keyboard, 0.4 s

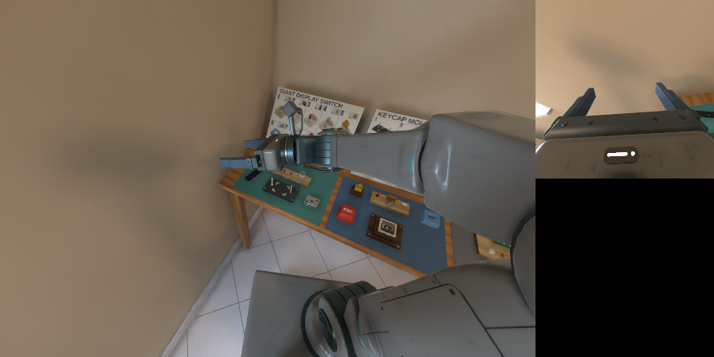R -73 329 366, -92 29 27, 36 29 89, 110. Base. Camera 715, 0 76 65, 100 0 0

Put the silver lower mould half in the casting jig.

> d1 f37
